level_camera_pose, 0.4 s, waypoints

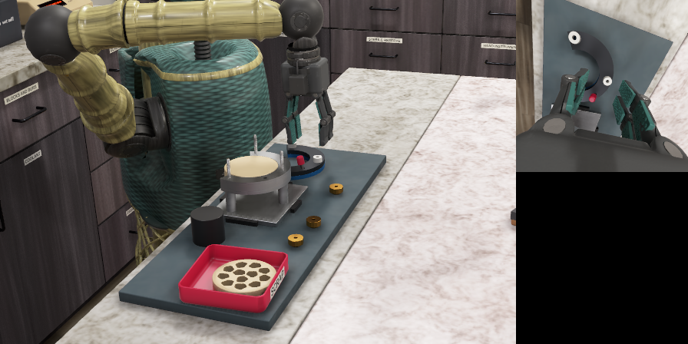R 74 585 1527, 5 100 -2, 92 -5 -40, 54. Camera 1700, -2 40 92, 100 5 0
R518646632505600498592495460054

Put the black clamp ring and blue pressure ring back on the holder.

R520648631500600500592500460054
